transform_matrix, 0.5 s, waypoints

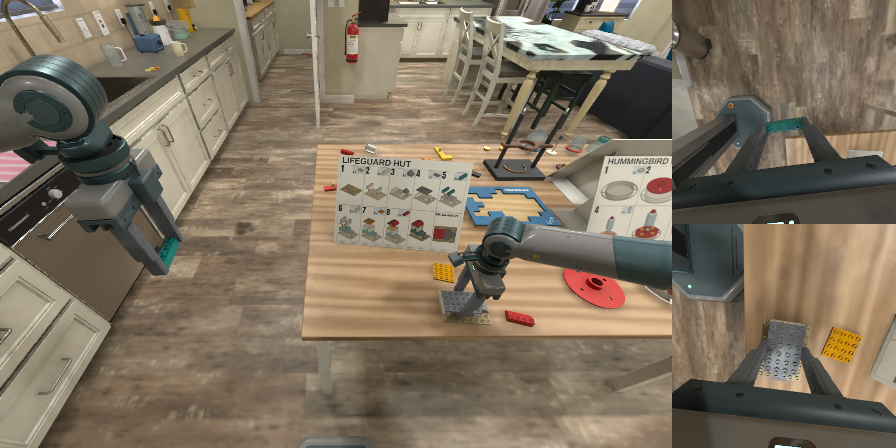R 508 -351 42, 0 0 -100, 100 -7 0, 63. L 432 299 348, 0 0 -100, 100 8 0, 63. Base. Head 0 45. Camera 136 0 712, 71 0 -71, 0 -100 0
right matrix: 0.067 0.998 0.001 0.508 0.998 -0.067 0.001 -0.351 0.001 0.001 -1.000 0.042; gripper: 0.063
left matrix: -0.080 0.997 -0.002 0.432 0.997 0.080 0.002 0.299 0.002 -0.001 -1.000 0.348; gripper: 0.063
base: 0.000 0.000 0.000
head: 0.001 0.781

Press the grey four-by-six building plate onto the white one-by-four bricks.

right matrix: 0.067 0.998 0.000 0.508 0.998 -0.067 0.001 -0.351 0.001 -0.001 -1.000 0.030; gripper: 0.053
left matrix: -0.080 0.997 -0.001 0.432 0.997 0.080 -0.003 0.299 -0.003 -0.002 -1.000 0.348; gripper: 0.052
